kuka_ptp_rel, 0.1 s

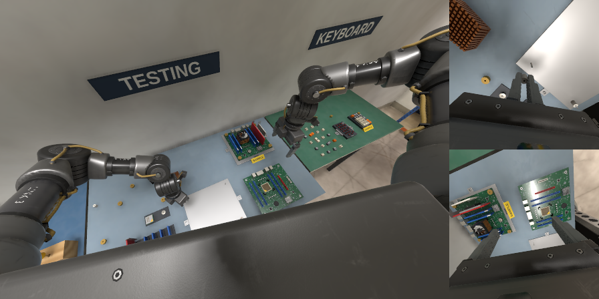R joints 103 48 -124 118 -65 -4 60, 441 -339 272, 0 0 -100, -99 -13 0, 110. L joints 64 21 -114 105 -62 -32 -57, 354 155 63, 0 0 -100, -74 -67 0, 12. Torso joints 931. Base. Camera 119 -16 813, 53 -11 -84, -20 -98 0

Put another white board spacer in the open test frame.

R: PTP_REL {A1 -0.01, A2 0.03, A3 -0.01, A4 -0.05, A5 0.02, A6 0.01, A7 -0.07}
L: PTP_REL {A1 -0.22, A2 -0.81, A3 0.09, A4 -0.63, A5 -0.15, A6 0.04, A7 0.28}
L: GRIP(0.0)
